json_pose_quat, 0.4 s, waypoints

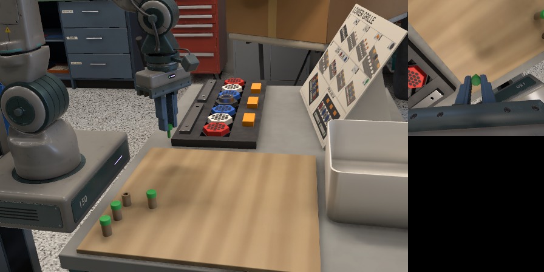R 354 15 930, 0 -1 -100, -50 -86 0, 16. Camera 624 -800 1276, -21 89 -41, 98 21 -5
{"arm": {"position": [0.354, 0.015, 0.930], "rotation": [0.003, 0.965, -0.261, 0.001], "gripper": 0.016}}

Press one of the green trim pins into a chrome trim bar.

{"arm": {"position": [0.332, 0.168, 0.929], "rotation": [-0.001, 0.965, -0.261, 0.000], "gripper": 0.000}}
